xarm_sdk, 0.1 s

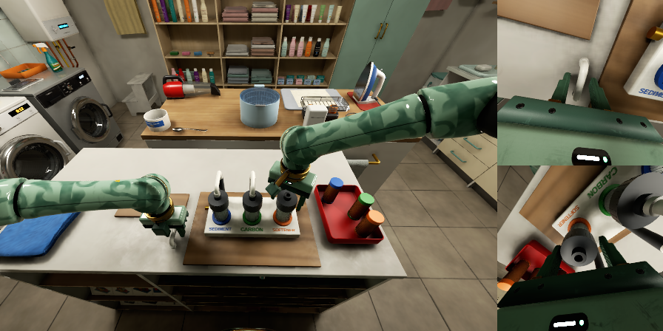R 437 -108 133, 1 0 -100, 48 88 0, 68. L 383 233 32, 0 0 -100, -1 -100 0, 36. Base. Head 0 45. Camera 125 1 588, 71 0 -71, 1 -100 0
right.set_servo_cartesian([436.7, -107.8, 132.8, -180.0, 0.4, 151.1])
right.set_gripper_position(529)
left.set_servo_cartesian([382.6, 232.6, 32.0, -179.9, -0.2, -0.4])
left.set_gripper_position(276)
base.move(0.0, 0.0, 0.0)
head.move(0.4, 45.0)

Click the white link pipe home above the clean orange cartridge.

right.set_servo_cartesian([435.8, -108.7, 132.0, -179.9, 0.3, 181.7])
left.set_servo_cartesian([381.8, 232.4, 27.0, -179.7, -0.3, -0.4])
head.move(0.3, 45.1)
